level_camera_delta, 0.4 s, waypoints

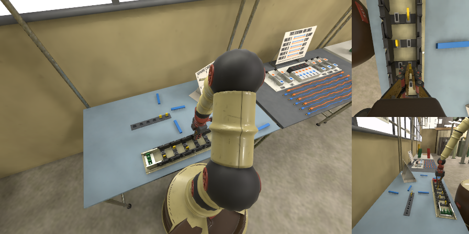R 138 837 447, 0 100 0, -38 0 93, 5. Base. Camera 1732, 0 81 59, 100 0 0

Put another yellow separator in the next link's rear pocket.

R501510500501500501495 B500500500
